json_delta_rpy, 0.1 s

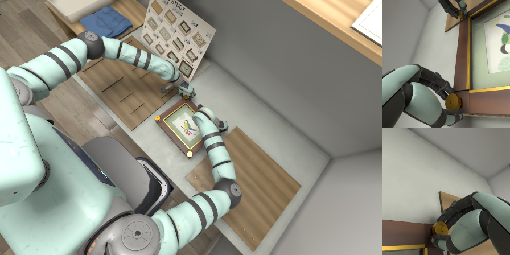R 539 -171 53, 0 0 -100, 74 -68 0, 17, tips 13 25 104, 20 54 105, 5 54 105. L 562 66 55, 0 2 -100, -55 83 1, 25, tips 13 -21 105, 20 -58 105, 6 -59 105. Base. Camera 183 -228 871, 31 18 -93, 68 -73 8

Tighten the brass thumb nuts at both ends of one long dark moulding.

{"right": {"grip": 0.02}, "left": {"position": {"x": -1.0, "y": -0.9, "z": -0.4}, "rotation": {"roll": 0.0, "pitch": 0.3, "yaw": 8.3}, "grip": 0.32, "index": {"index_x": 0.0, "index_y": -1.2, "index_z": 0.0}}}
